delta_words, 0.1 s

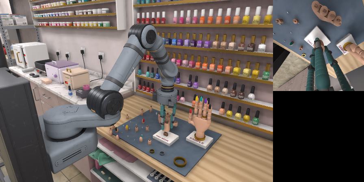R 144 529 862, 0 100 0, 69 0 72, 40. Base. Camera 620, -1 36 93, 100 2 0

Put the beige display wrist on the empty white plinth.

R down 6 near 1 tipright 1 close 6 B500500500
